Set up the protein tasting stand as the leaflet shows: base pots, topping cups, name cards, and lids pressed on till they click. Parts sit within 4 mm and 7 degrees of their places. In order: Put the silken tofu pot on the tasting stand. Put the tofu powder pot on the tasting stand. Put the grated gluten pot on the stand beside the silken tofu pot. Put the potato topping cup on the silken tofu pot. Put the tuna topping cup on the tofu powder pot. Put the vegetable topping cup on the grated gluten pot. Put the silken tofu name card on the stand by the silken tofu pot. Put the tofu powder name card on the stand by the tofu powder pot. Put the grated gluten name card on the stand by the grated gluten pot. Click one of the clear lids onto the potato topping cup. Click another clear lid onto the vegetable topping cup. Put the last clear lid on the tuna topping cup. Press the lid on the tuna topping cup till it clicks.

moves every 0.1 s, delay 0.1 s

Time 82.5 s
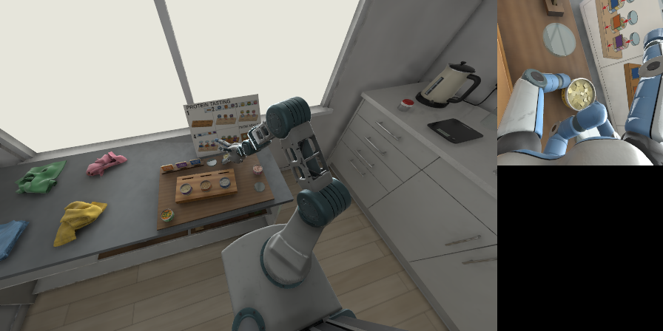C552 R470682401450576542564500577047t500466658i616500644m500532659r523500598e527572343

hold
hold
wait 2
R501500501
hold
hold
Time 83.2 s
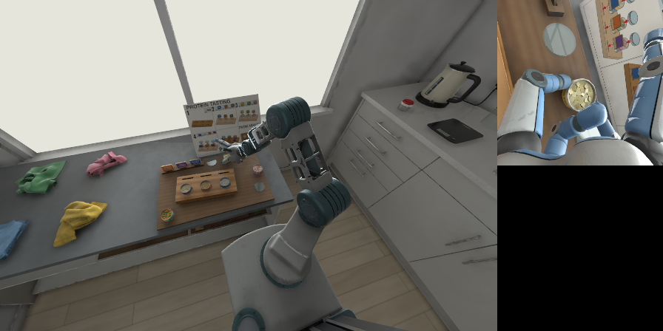C552 R470682401450576542564500577047t500467657i616500644m500533660r523500598e527572343

hold
R500489497
R500478492500499500500
R500473478500496500500
R500475464500493500500
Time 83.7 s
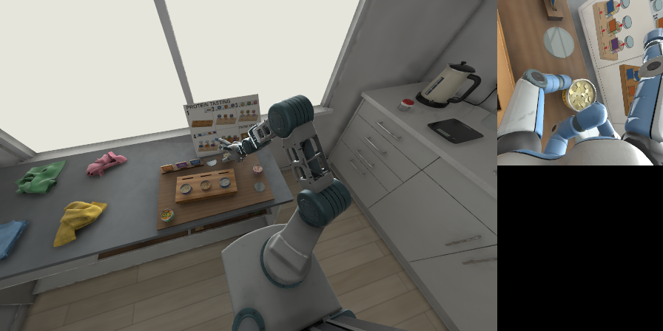C552 R471677400450576541564500577047t500468657i616500644m500534660r523500598e529569341

R499478455500491500500
R500481451499491499500
R500485449499491499500e514483468
R500487449499490500500
R500490450499490500500
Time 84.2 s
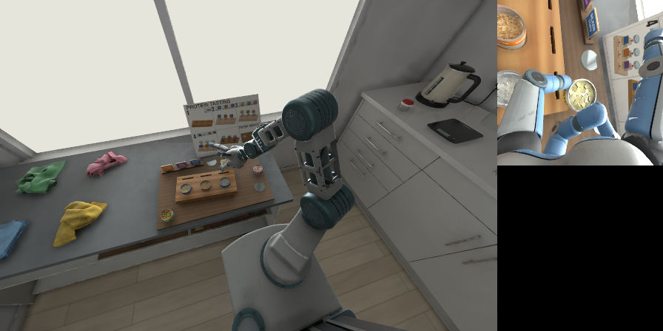C552 R471666374445577533551500586047t500468657i616500644m500534660r523500598e537556322

R499494455500491500500
R499501465500494500500
R500507477499496500500
R500506489e499503498
R499503496e501503497
